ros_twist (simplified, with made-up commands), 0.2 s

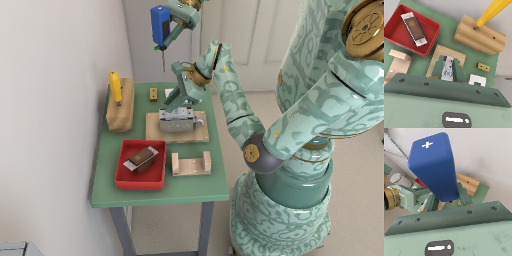R 506 -85 244, 52 68 -51, 79 -62 -3, 42. L 461 72 123, 62 16 -77, 32 -95 6, 22. Base. Camera 323 740 769, 7 -67 -74, -99 -12 2

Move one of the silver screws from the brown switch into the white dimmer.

right_twist: {linear: {x: 0.000, y: 0.000, z: 0.000}, angular: {x: 0.00, y: 0.00, z: 0.00}}
right_gripper: {position: 0.031}
left_twist: {linear: {x: 0.018, y: 0.079, z: -0.006}, angular: {x: -0.23, y: 0.33, z: 0.52}}
left_gripper: {position: 0.022}
cmd_vel: {linear: {x: 0.000, y: 0.000}, angular: {z: 0.00}}
